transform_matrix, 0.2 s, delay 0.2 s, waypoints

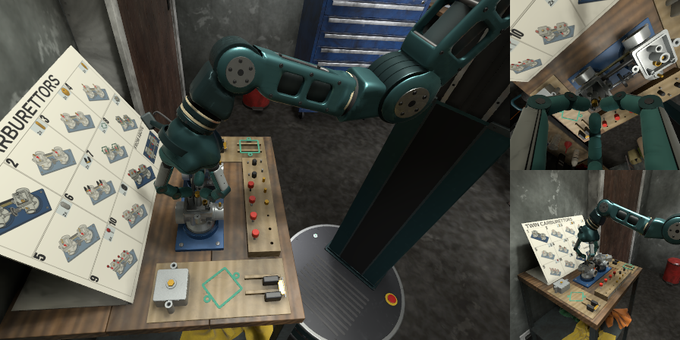R 487 -247 118, 0 0 -100, -96 27 0, 17, tips 0 -17 137, 15 9 137, -15 8 136. Base. Camera 657 40 520, -52 -46 -72, -72 69 8
matrix: -0.269 -0.963 0.001 0.487 -0.963 0.269 -0.002 -0.247 0.002 -0.001 -1.000 0.118; gripper: 0.017; thumb: 0.000 -0.017 0.137; index: 0.015 0.009 0.137; middle: -0.015 0.008 0.136
base: 0.000 0.000 0.000

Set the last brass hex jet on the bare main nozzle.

matrix: 0.286 -0.958 -0.002 0.429 -0.958 -0.286 -0.002 -0.220 0.002 0.002 -1.000 0.098; index: 0.016 0.009 0.137; middle: -0.014 0.009 0.136
